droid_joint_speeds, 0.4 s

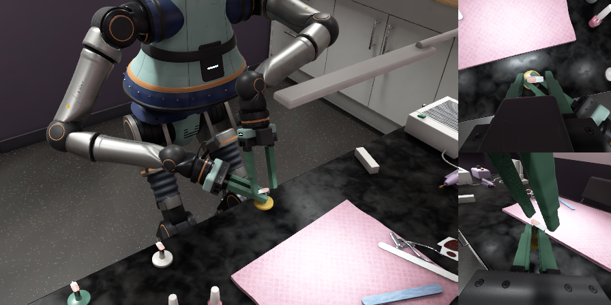R joints 16 44 -41 109 -145 16 8, 514 -103 86, 74 62 -26, 64 -77 0, 10. L joints 90 -3 -99 77 -115 70 -98, 516 -106 119, 46 -13 -88, -11 -99 9, 39. Torso joints 292. Camera 1106 -625 793, -65 47 -60, 57 82 1

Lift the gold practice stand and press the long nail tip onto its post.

[-0.06, -0.07, -0.01, -0.13, 0.11, -0.11, -0.21, 0.90, 0.17, 0.10, 0.12, 0.14, 0.15, 0.14, -0.05, 0.51, 0.000]
